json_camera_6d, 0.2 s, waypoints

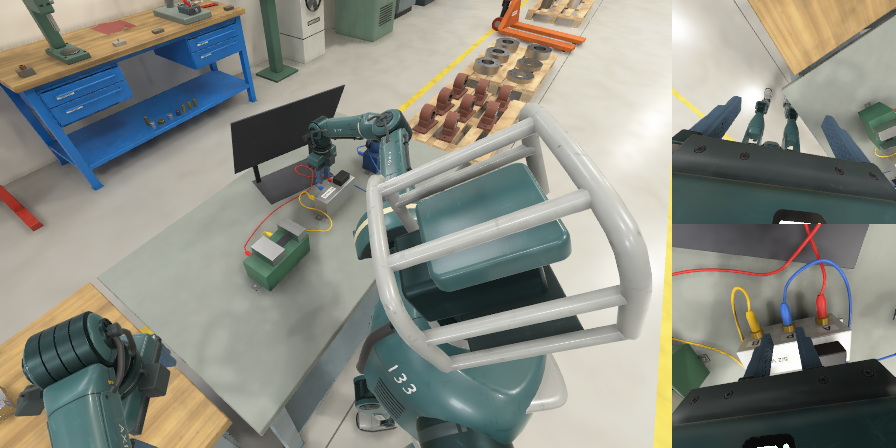R -47 -174 1213, 1 67 75, 58 -61 54, 31. L -266 268 488, 1 67 74, -12 -74 66, 110. Base. Camera 1777, -1 -67 -74
{"right": {"position": [-0.047, -0.174, 1.213], "rotation": [-0.814, -0.427, 0.394, 0.581, -0.613, 0.536], "gripper": 0.031}, "left": {"position": [-0.266, 0.268, 0.488], "rotation": [-0.993, 0.091, -0.073, -0.117, -0.739, 0.664], "gripper": 0.110}, "base": [0.000, 0.000, 0.000]}

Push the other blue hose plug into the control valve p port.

{"right": {"position": [-0.030, -0.180, 1.163], "rotation": [-0.814, -0.433, 0.387, 0.581, -0.611, 0.537], "gripper": 0.031}, "left": {"position": [-0.266, 0.268, 0.488], "rotation": [-0.993, 0.091, -0.073, -0.117, -0.739, 0.663], "gripper": 0.110}, "base": [0.000, 0.000, 0.000]}
